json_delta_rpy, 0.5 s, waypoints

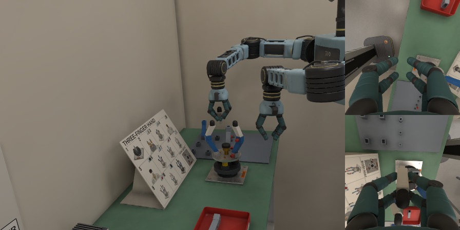R 510 -131 241, 0 0 -100, -95 30 0, 15, tips 19 -15 130, 19 16 131, -19 6 128, -19 -6 127. L 356 104 235, 5 4 -100, 99 -14 5, 17, tips 19 17 131, 19 -16 131, -19 -16 131, -19 16 131. Base. Camera 656 1178 674, 5 -96 -29, -100 -2 -10

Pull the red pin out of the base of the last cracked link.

{"right": {"position": {"x": 49.7, "y": -79.8, "z": -101.6}, "rotation": {"roll": 0.3, "pitch": 0.6, "yaw": -1.0}, "grip": 0.00, "thumb": {"thumb_x": 0.0, "thumb_y": 11.4, "thumb_z": -4.7}, "index": {"index_x": 0.0, "index_y": -19.8, "index_z": -8.8}, "middle": {"middle_x": 0.0, "middle_y": -9.8, "middle_z": -5.0}, "ring": {"ring_x": 0.0, "ring_y": 9.8, "ring_z": -5.0}}, "left": {"position": {"x": 20.6, "y": -145.9, "z": -52.0}, "rotation": {"roll": -5.2, "pitch": -5.4, "yaw": 58.5}, "thumb": {"thumb_x": 0.0, "thumb_y": 0.0, "thumb_z": -0.2}, "index": {"index_x": 0.0, "index_y": 0.2, "index_z": -0.6}, "middle": {"middle_x": 0.0, "middle_y": -0.9, "middle_z": 0.1}}}
